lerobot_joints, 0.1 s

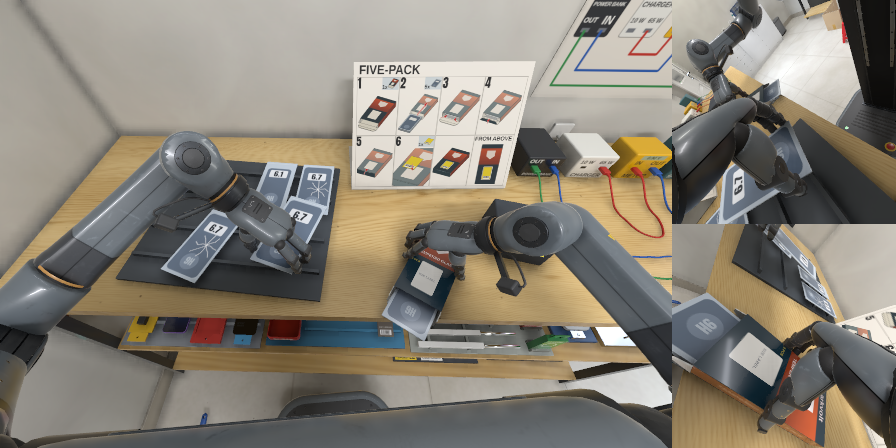R joints -17 55 6 124 -105 65 142, 393 -232 26, 6 -4 -100, 60 80 0, 96, tips 17 -14 122, 29 102 125, 6 100 125, -17 99 121. L joints 29 49 -28 109 -87 90 113, 396 90 88, 4 -1 -100, 41 91 1, 83, tips 17 3 124, 28 -97 125, 6 -97 125, -13 -42 57. Torso joints 636. Base. Head -4 53. Camera 124 -5 533, 60 -4 -80, -7 -100 0
{"right_j1.pos": -17.0, "right_j2.pos": 55.5, "right_j3.pos": 6.2, "right_j4.pos": 124.0, "right_j5.pos": -105.5, "right_j6.pos": 65.3, "right_j7.pos": 142.3, "right_grip.pos": 100, "right_thumb_x.pos": 16.7, "right_thumb_y.pos": -13.6, "right_thumb_z.pos": 121.6, "right_index_x.pos": 28.6, "right_index_y.pos": 102.0, "right_index_z.pos": 124.8, "right_middle_x.pos": 5.6, "right_middle_y.pos": 99.8, "right_middle_z.pos": 124.9, "right_ring_x.pos": -17.3, "right_ring_y.pos": 99.3, "right_ring_z.pos": 120.9, "left_j1.pos": 29.3, "left_j2.pos": 49.4, "left_j3.pos": -28.1, "left_j4.pos": 109.0, "left_j5.pos": -86.7, "left_j6.pos": 89.6, "left_j7.pos": 112.5, "left_grip.pos": 87, "left_thumb_x.pos": 16.6, "left_thumb_y.pos": 2.6, "left_thumb_z.pos": 123.7, "left_index_x.pos": 28.1, "left_index_y.pos": -96.8, "left_index_z.pos": 124.9, "left_middle_x.pos": 5.6, "left_middle_y.pos": -97.3, "left_middle_z.pos": 124.5, "left_ring_x.pos": -13.5, "left_ring_y.pos": -42.0, "left_ring_z.pos": 57.1, "t1.pos": 636.3, "forward.pos": 0.0, "left.pos": 0.0, "turn_left.pos": 0.0, "pan.pos": -4.2, "tilt.pos": 52.7}

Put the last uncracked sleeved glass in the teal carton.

{"right_j1.pos": -17.0, "right_j2.pos": 55.4, "right_j3.pos": 5.9, "right_j4.pos": 123.8, "right_j5.pos": -105.7, "right_j6.pos": 65.2, "right_j7.pos": 142.0, "right_grip.pos": 87, "right_thumb_x.pos": 17.8, "right_thumb_y.pos": 0.1, "right_thumb_z.pos": 125.5, "right_index_x.pos": 29.7, "right_index_y.pos": 97.3, "right_index_z.pos": 125.4, "right_middle_x.pos": 4.6, "right_middle_y.pos": 99.0, "right_middle_z.pos": 125.2, "right_ring_x.pos": -20.3, "right_ring_y.pos": 98.0, "right_ring_z.pos": 121.1, "left_j1.pos": 28.0, "left_j2.pos": 47.0, "left_j3.pos": -32.9, "left_j4.pos": 117.8, "left_j5.pos": -90.0, "left_j6.pos": 87.3, "left_j7.pos": 118.8, "left_grip.pos": 72, "left_thumb_x.pos": 17.5, "left_thumb_y.pos": -11.2, "left_thumb_z.pos": 125.0, "left_index_x.pos": 27.7, "left_index_y.pos": -90.1, "left_index_z.pos": 126.0, "left_middle_x.pos": 5.6, "left_middle_y.pos": -90.5, "left_middle_z.pos": 124.6, "left_ring_x.pos": -13.3, "left_ring_y.pos": -41.6, "left_ring_z.pos": 57.3, "t1.pos": 636.0, "forward.pos": 0.0, "left.pos": 0.0, "turn_left.pos": 0.0, "pan.pos": -4.1, "tilt.pos": 52.7}
